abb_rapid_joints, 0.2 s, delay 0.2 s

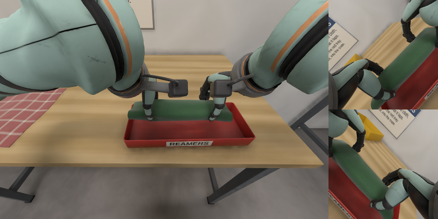R joints 122 73 -64 128 115 -104 114, 506 -112 101, 1 8 -100, 100 9 2, 44, tips 14 7 105, 18 64 105, 3 65 106. L joints 117 52 -55 121 118 -125 132, 506 26 100, 1 -7 -100, -100 8 -1, 45, tips 13 -10 105, 17 -68 106, 4 -67 105. Torso joints 73. Base. Head 0 22. Camera 291 -6 306, 71 0 -70, 0 -100 -1
T_ROB_R: MoveAbsJ [122.2,73.0,-64.0,128.3,114.6,-104.4,114.1], vmax, fine, tool0;
T_ROB_R: g_MoveTo 44.4;
T_ROB_R: Set_thumb [13.9,7.4,104.6];
T_ROB_R: Set_index [17.8,64.1,105.2];
T_ROB_R: Set_middle [3.4,64.8,105.7];
T_ROB_L: MoveAbsJ [116.9,52.3,-55.0,120.9,117.7,-124.7,131.6], vmax, fine, tool0;
T_ROB_L: g_MoveTo 45.2;
T_ROB_L: Set_thumb [12.9,-9.5,104.6];
T_ROB_L: Set_index [17.4,-67.8,105.5];
T_ROB_L: Set_middle [3.7,-66.8,105.4];
Set_torso [72.8];
Set_base [0.0,0.0,0.0];
Set_head [0.0,22.1];

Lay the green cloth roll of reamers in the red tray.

T_ROB_R: MoveAbsJ [122.1,73.2,-63.8,128.3,114.8,-104.3,113.9], vmax, fine, tool0;
T_ROB_R: g_MoveTo 29.6;
T_ROB_R: Set_thumb [14.2,31.2,100.6];
T_ROB_R: Set_index [17.5,49.3,102.2];
T_ROB_R: Set_middle [3.7,55.9,103.6];
T_ROB_L: MoveAbsJ [117.1,52.1,-55.1,120.7,117.8,-124.7,131.6], vmax, fine, tool0;
T_ROB_L: g_MoveTo 30.2;
T_ROB_L: Set_thumb [14.2,-32.1,100.5];
T_ROB_L: Set_index [16.9,-53.6,103.4];
T_ROB_L: Set_middle [4.0,-58.0,103.4];
Set_base [0.1,-11.4,0.0];
